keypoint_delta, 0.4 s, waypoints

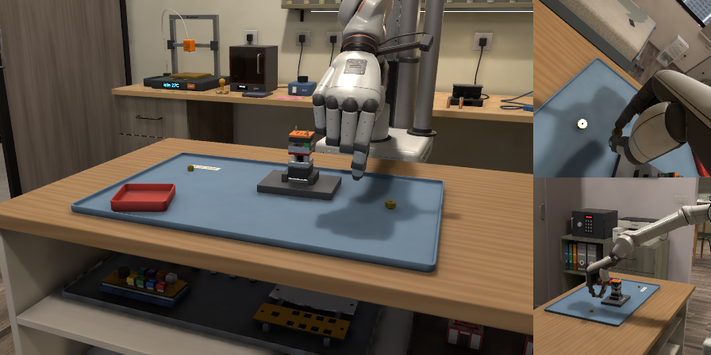R 159 236 806, -1 100 -1, -30 -1 -96, 4, tips 21 47 176, 22 82 178, 9 64 89, -14 60 80, -31 60 72. Base. Camera 312, 0 30 95, 100 -1 0

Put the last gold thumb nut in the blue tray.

R501545500499500494502499503t501508498i501493498m500500500r500500500l501500500 B500500500
